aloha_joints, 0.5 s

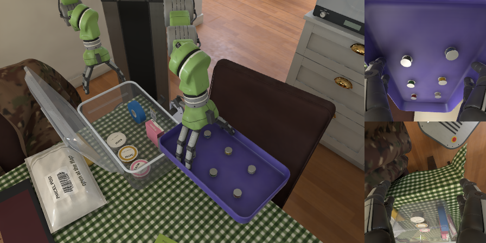R joints -30 -60 61 118 133 130 43, 293 -78 78, 23 13 -97, -48 88 0, 126, tips 18 -74 147, 18 74 147, -18 74 147, -18 -74 147. L joints 6 33 43 45 41 -136 -4, 676 302 192, 21 19 -96, -70 71 -1, 126, tips 18 88 134, 18 -80 144, -18 -81 144, -18 88 140. Torso joints 628. Camera 1166 256 846, -67 -2 -75, -3 100 0
[0.104, 0.574, 0.743, 0.792, 0.720, -2.382, -0.073, 1.00, 0.018, 0.088, 0.134, 0.018, -0.080, 0.144, -0.018, -0.081, 0.144, -0.018, 0.088, 0.140, -0.515, -1.052, 1.062, 2.063, 2.316, 2.273, 0.757, 1.00, 0.018, -0.074, 0.147, 0.018, 0.074, 0.147, -0.018, 0.074, 0.147, -0.018, -0.074, 0.147, 0.628]

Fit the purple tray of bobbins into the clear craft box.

[-0.102, 0.195, 1.118, 0.878, 0.858, -2.622, 0.250, 1.00, 0.019, 0.124, 0.097, 0.018, -0.128, 0.091, -0.018, -0.128, 0.091, -0.018, 0.120, 0.105, -0.515, -1.025, 1.021, 2.078, 2.313, 2.277, 0.754, 1.00, 0.018, -0.074, 0.147, 0.018, 0.074, 0.147, -0.018, 0.074, 0.147, -0.018, -0.074, 0.147, 0.632]
